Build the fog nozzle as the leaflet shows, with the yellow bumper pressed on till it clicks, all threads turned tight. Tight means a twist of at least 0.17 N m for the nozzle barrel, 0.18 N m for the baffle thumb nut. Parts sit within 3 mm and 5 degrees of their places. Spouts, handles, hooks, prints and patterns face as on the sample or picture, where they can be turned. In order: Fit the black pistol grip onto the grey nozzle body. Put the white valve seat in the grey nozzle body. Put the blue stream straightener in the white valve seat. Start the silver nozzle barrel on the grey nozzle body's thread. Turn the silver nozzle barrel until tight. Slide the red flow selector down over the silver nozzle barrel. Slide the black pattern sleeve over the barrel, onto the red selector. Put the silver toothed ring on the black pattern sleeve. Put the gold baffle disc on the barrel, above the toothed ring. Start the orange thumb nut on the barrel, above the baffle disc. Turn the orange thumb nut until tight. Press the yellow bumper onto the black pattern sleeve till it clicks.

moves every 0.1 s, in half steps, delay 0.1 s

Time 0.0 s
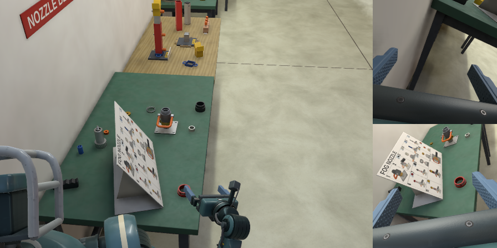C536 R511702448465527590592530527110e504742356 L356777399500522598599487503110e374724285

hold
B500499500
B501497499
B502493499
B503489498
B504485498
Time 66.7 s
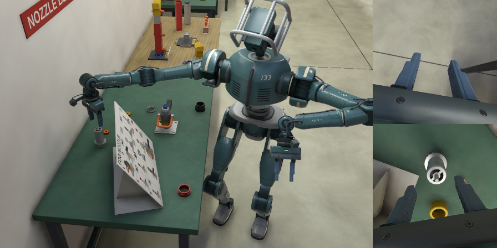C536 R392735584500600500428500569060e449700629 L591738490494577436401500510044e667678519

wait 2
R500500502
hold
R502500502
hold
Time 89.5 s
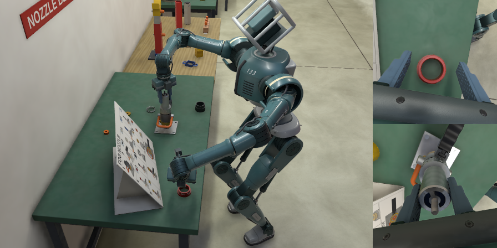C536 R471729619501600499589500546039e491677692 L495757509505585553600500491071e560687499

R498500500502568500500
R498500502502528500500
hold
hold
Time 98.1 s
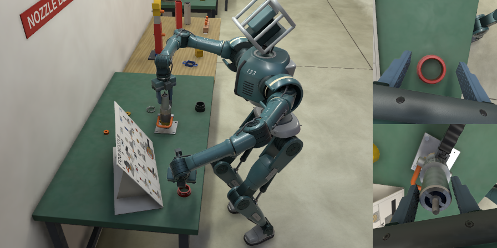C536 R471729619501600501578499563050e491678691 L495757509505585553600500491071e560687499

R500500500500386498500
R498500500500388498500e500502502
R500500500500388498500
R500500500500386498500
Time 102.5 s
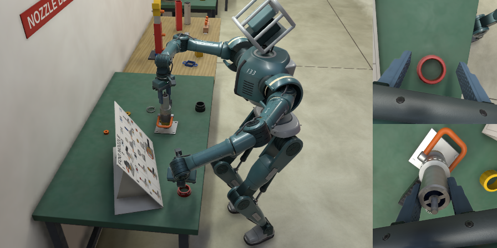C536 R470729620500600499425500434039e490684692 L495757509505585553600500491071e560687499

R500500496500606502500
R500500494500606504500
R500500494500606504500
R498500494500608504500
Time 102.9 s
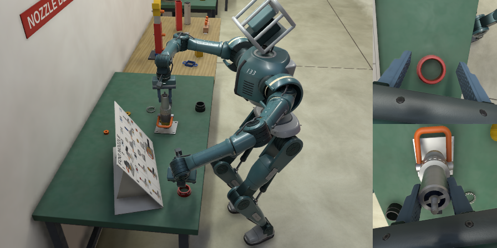C536 R471730620500600500400500504039e490683692 L495757509505585553600500491071e560687499

R498500494500608504500e500488494
R496500496500606506500
R496500496502606506500
R496500496502604506500
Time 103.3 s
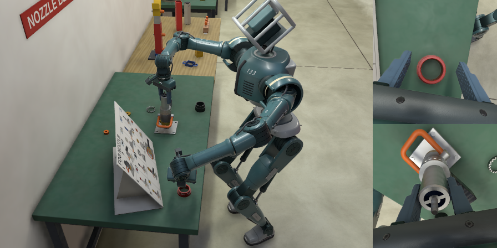C536 R471730620501600500431501572039e490681692 L495757509505585553600500491071e560687499

R496500496502590506500
R494500498502574506500
R494500498502566504500
R496500498504560504500
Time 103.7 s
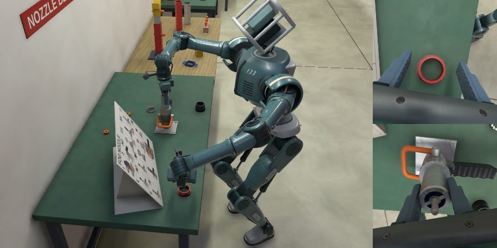C536 R471730619501600499484501599038e490681692 L495757509505585553600500491071e560687499

R498500498504542504500
hold
hold
hold
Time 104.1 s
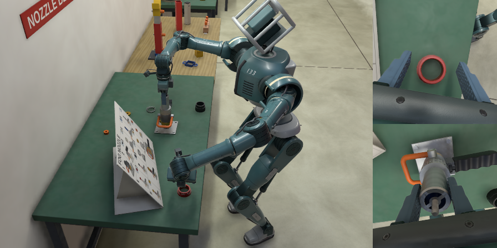C536 R470730619500600499506501600040e490681692 L495757509505585553600500491071e560687499

R502500498504502500512
hold
R500500500
hold
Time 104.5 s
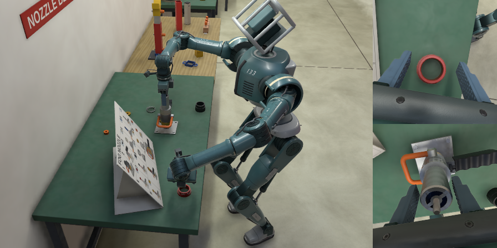C536 R471730619500600500507500600051e490680691 L495757509505585553600500491071e560687499

hold
hold
L500512496
L502526492
L502536492
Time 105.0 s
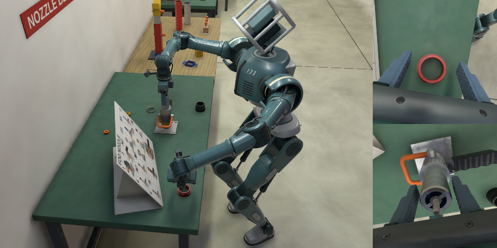C536 R471730619500600501507499600051e490680691 L495758509505585553600500491071e560687499

L500534496
L500528498
L500520500
L500512500
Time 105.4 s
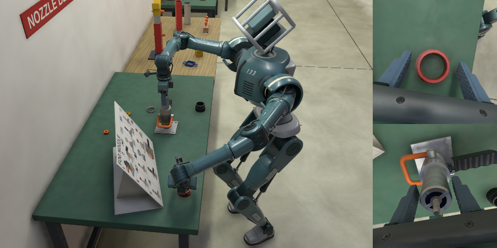C536 R471730619500600501507499600051e490680691 L495765508505584553600500491071e559691500

hold
hold
L500500500498500500460
L500500500498500500460
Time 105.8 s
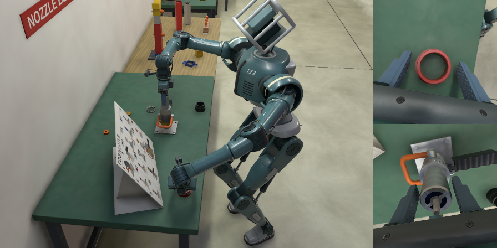C536 R471730619500600501507499600051e490680691 L495766508505585553600500491071e559692500

L500500500500500500460
L502500498500500500460
L500500500500500500460
L500500500500500500490
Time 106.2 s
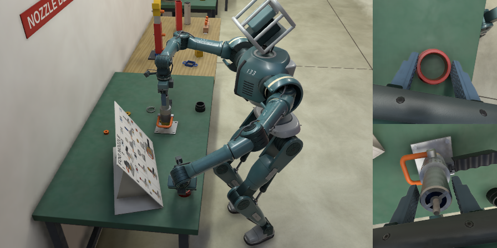C536 R471730619500600501507499600051e490680691 L495766508505585553600500491050e559692500

L500500500500500500490
L500500500500500500490
hold
L500500500
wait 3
R500480500e502484498 L500478502
R500456500 L498454506500498500500
R500426500 L491424518500490500500e520456491
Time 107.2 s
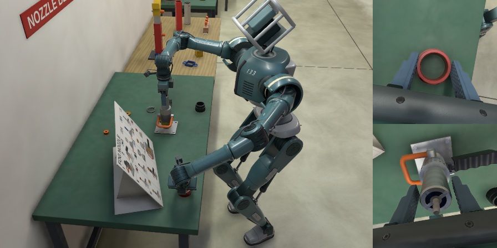C536 R471729619500600501507499600051e490679691 L495765508505585553600500491050e559691500

R496414508500502502500 L484412533500482500500e520448491
R478424535501500514500 L476408553502472500500e526442493
R461450564503500524500 L471416567502466500500
R448474586503498532500 L469418575502462500500
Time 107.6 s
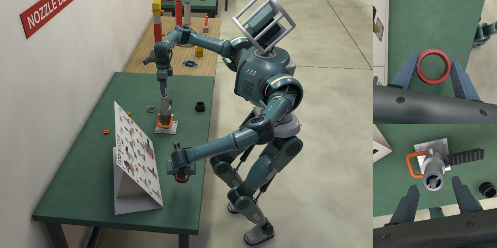C536 R469713622496600501507499600051e492672692 L492748514498585553600500503050e564681498

R444490592502498536500 L467420575502462500500
R442496595502498538500 L467420575502460500500e516468501
R442496593502498536500 L467422573502460500500
R442496593502498536500 L469426573502460500500
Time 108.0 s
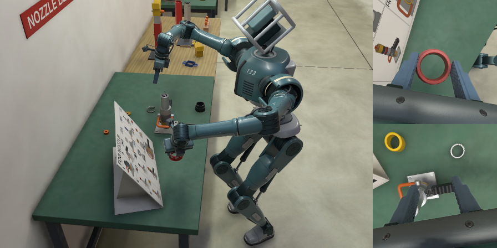C536 R457709640472596502506500600051e498672708 L485731530484584551595500530050e567672498

R444496592502498536500 L471432577500462500500
R446496590502498536500 L472438579500462498500
R450494584502498534500 L474446583500460498500e486440535
R461496566501498526500 L478454585500460500500e484432545
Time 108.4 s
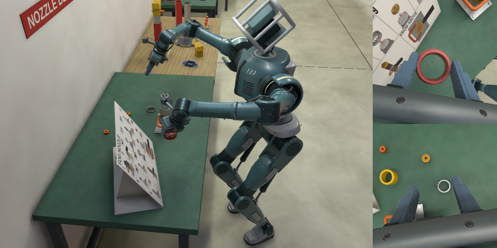C536 R445708660448585503505500600051e506677724 L478717545470584545583500555050e567663502

R474496545501500518500 L480460589500460500500e482438549
R487498521 L482468591500462500500e476446553
R496500506500500504500 L484474595502460500500
L488480600502460500500
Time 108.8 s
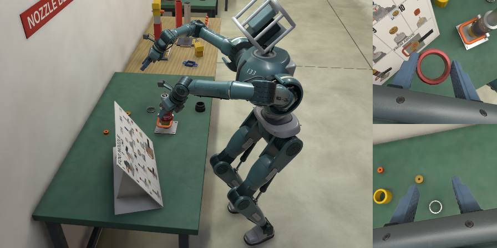C536 R439707670436577503505500600051e512680731 L474708564459584535565500576050e562650512

R500500500500500500500 L491486604500460498500
L491494604500460498500
L493500604500462500500
L495506606500462500500e485452645
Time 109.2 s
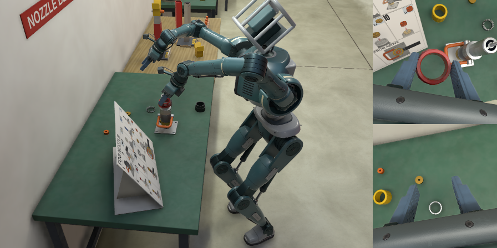C536 R439708670436577503505500600051e512680731 L471705585451584522541500591050e556636533

L497510606500462498500e489468648
L499514604500464498500e482494625
L502514598500468498500e474514593
L503512574500476500500e473520559
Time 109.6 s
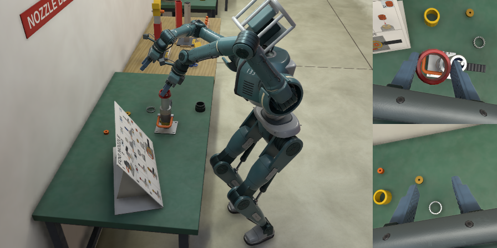C536 R439708670436577503505500600051e512681731 L470706608447585508515500599050e553630562

L502508550500484500500e478518535
L501504526500492500500e487512517
Le496506506
hold
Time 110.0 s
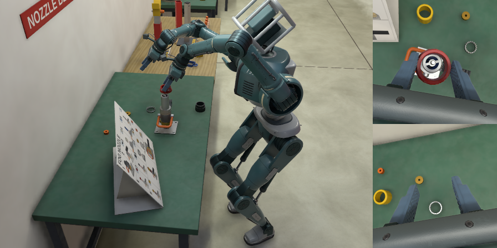C536 R439707670436577503505500600051e512680731 L470708620447585501502500600050e548633571

hold
hold
hold
L494512500e488508493
L490522498502500502500e478518489
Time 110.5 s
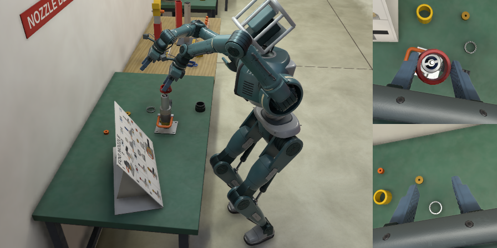C536 R439707670436577503505500600051e512681731 L470708620447585501502500600050e548633571

R500502500 L490528498e476520489
L496526500e482516493
L500518502e486514495
L502512502e488512493
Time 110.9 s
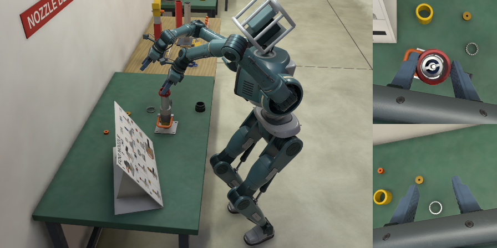C536 R439707670436577503505500600051e512680731 L468713619446584502502499600050e544637569

L500508500500498500500e490510494
L500510498500496500500e490510496
L500516500500494500500e490512502
L500520500500492500500e490512506
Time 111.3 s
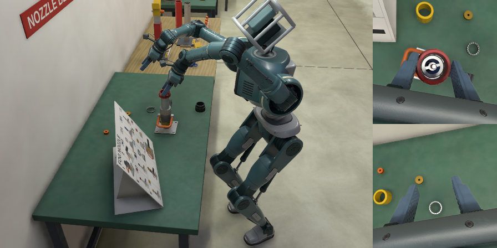C536 R439708670436577503505500600051e512681731 L468716619446584501501499600050e542639567

L500514500500492500500e492506506
hold
L500500500500500500500
hold
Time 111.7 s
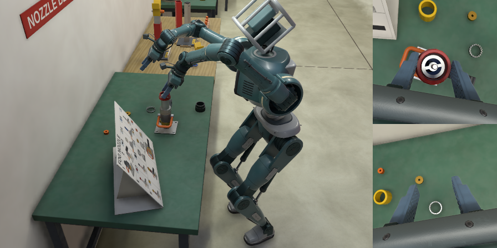C536 R439707670436577503505500600051e512680731 L468718619446584498496499600050e541640568

L500502500500498500500
L500518500500490500500e492512506
L500538498500482500500e481526511
L500554498500476500500e469540513
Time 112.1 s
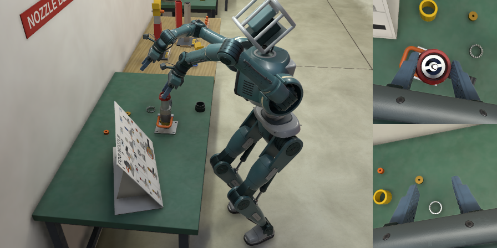C536 R439708670436577503505500600051e512680731 L468720619446584497493499600050e540641569

L500558498500474500500e465546510
L502548500500480500500e472540509
L502532500500486500500e482530507
L500514500
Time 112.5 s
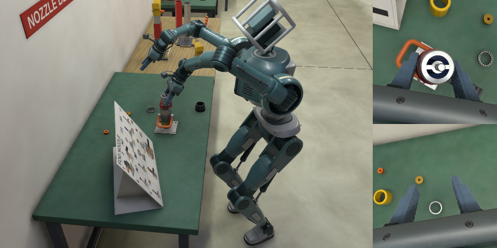C536 R439708670436577503505500600051e512680731 L468731619448584488477499597050e534650571

hold
L500500500
hold
L500500500500500500513
hold
